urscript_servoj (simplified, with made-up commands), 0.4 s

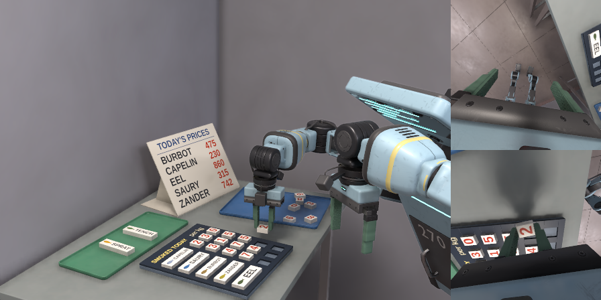R joints -43 99 72 117 93 -89 -13, 411 -420 65, -1 0 -100, -76 65 0, 33. L joints 146 23 -89 101 -63 97 -100, 428 62 249, 0 0 -100, 0 -100 0, 110. Torso joints 389. Base. Camera 1025 956 741, -32 -90 -28, -94 33 0
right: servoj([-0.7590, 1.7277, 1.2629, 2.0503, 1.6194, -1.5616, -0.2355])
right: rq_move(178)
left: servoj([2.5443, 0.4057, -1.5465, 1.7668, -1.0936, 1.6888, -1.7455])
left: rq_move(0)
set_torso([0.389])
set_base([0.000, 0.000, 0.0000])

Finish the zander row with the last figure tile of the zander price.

right: servoj([-0.7999, 1.8260, 1.2685, 2.0264, 1.6171, -1.5070, -0.0349])
right: rq_move(192)
left: servoj([2.5530, 0.4049, -1.5412, 1.7628, -1.0885, 1.6950, -1.7455])
set_torso([0.386])
set_base([0.000, 0.000, 0.0001])
